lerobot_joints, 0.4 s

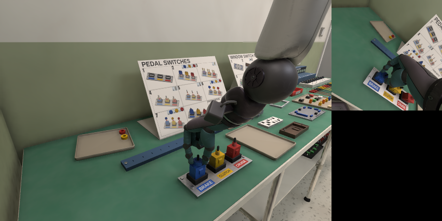R joints 48 43 17 135 -5 -31 -18, 392 -149 67, 0 0 -100, 96 -28 0, 2, tips 4 34 125, 26 56 126, 6 45 70, -10 42 62, -21 41 55. Torso joints 765. Base. Camera 265 191 330, 50 -78 -36, -84 -54 0
{"j1.pos": 48.2, "j2.pos": 43.0, "j3.pos": 17.1, "j4.pos": 134.9, "j5.pos": -4.5, "j6.pos": -31.3, "j7.pos": -18.4, "grip.pos": 2, "thumb_x.pos": 3.5, "thumb_y.pos": 33.6, "thumb_z.pos": 124.8, "index_x.pos": 26.3, "index_y.pos": 56.4, "index_z.pos": 126.2, "middle_x.pos": 6.4, "middle_y.pos": 45.0, "middle_z.pos": 69.5, "ring_x.pos": -10.2, "ring_y.pos": 41.9, "ring_z.pos": 62.0, "little_x.pos": -21.4, "little_y.pos": 40.6, "little_z.pos": 55.4, "t1.pos": 764.6, "forward.pos": 0.0, "left.pos": 0.0, "turn_left.pos": 0.0}

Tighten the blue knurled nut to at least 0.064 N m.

{"j1.pos": 48.1, "j2.pos": 43.0, "j3.pos": 17.1, "j4.pos": 134.9, "j5.pos": -4.5, "j6.pos": -31.3, "j7.pos": -18.4, "grip.pos": 0, "thumb_x.pos": 16.6, "thumb_y.pos": 39.9, "thumb_z.pos": 121.8, "index_x.pos": 18.8, "index_y.pos": 51.0, "index_z.pos": 123.0, "middle_x.pos": 6.5, "middle_y.pos": 45.0, "middle_z.pos": 68.6, "ring_x.pos": -10.2, "ring_y.pos": 41.8, "ring_z.pos": 62.2, "little_x.pos": -21.1, "little_y.pos": 40.6, "little_z.pos": 55.3, "t1.pos": 764.6, "forward.pos": 0.0, "left.pos": 0.0, "turn_left.pos": 0.0}
